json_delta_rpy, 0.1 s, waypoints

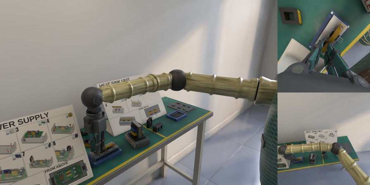R 826 178 69, 0 0 -100, -100 9 0, 15. Base. Camera 359 738 566, 40 -85 -33, -91 -42 -2

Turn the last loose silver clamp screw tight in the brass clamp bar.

{"arm": {"position": {"x": 4.1, "y": 0.6, "z": -2.3}, "rotation": {"roll": 0.0, "pitch": 0.0, "yaw": 13.5}, "grip": 0.00}}
